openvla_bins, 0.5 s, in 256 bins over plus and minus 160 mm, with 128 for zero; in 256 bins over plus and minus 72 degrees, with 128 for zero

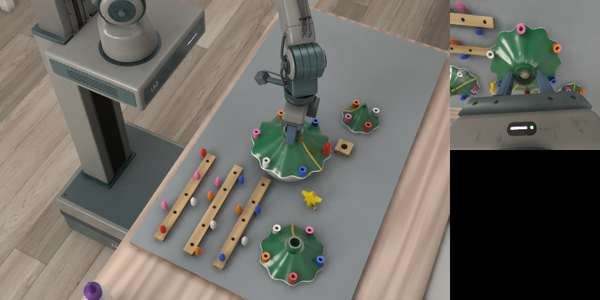R 159 -46 1307, 0 58 81, 29 -78 56, 47. Base. Camera 1155, 0 -58 -81

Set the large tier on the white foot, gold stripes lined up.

127 130 131 128 128 128 144 128 128 128
